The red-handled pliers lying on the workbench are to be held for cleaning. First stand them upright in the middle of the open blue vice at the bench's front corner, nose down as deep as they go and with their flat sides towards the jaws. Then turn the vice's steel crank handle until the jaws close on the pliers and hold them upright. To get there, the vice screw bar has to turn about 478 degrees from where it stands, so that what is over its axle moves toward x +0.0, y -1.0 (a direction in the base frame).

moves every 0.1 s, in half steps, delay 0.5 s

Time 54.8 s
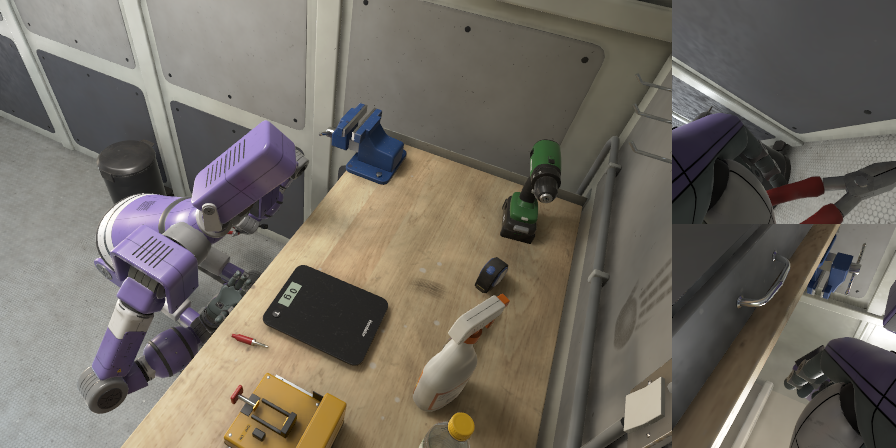C546 R449740413518417447552462577096t515487623i521605625m504606625r487607622e372779370 L410851575462592508536523409029t516483624i515423625m507455563r490457555e475756570

R500484500e495488506 L500482500e497480503
R498476501e495482506 L500474500e495472506
R498468501e495476506 L500468500e493466506
R500462500e495470506 L500462500e493460506
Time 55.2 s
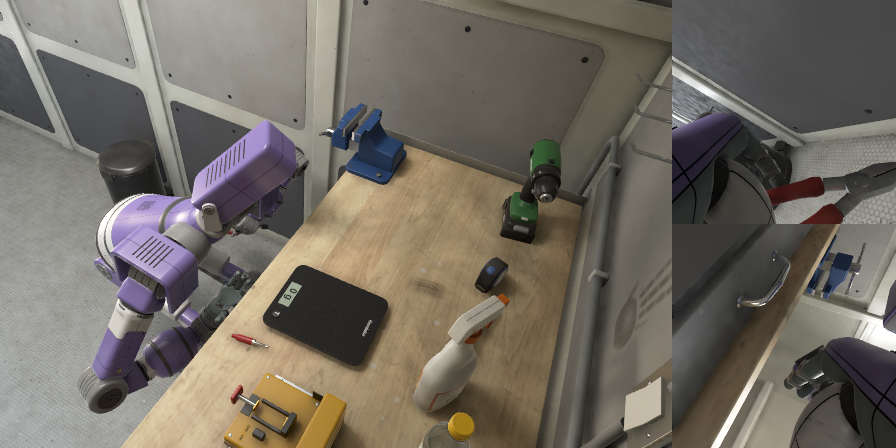C546 R449740413518417447552462577096t515487623i521605625m504606625r487607622e372779370 L410851575462592508536523409029t516483624i515423625m507455563r490457555e475756570

R500454500e495464506 L500454500e494452508
R498448501499500498500e495462504 L502448499e494446508
R498446501e495460504 L502448499499500498500e492446509
R500454500e495458506 L500454500e492450507
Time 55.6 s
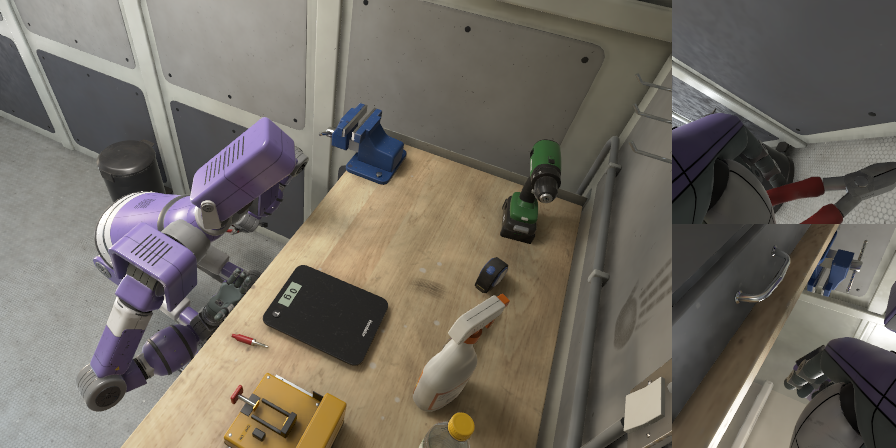C546 R449736413518417447552462577096t515487623i521605625m504606625r487607622e371776371 L410847575462592508536523409029t516483624i515423625m507455563r490457555e474751571

R500456500e493456506 L500456500e491452505
R500454500e493454506 L502454499e492450507
R500454500e495454504 L502454499t500474494e490450507
R500458500e495454504 L500458500e489454505
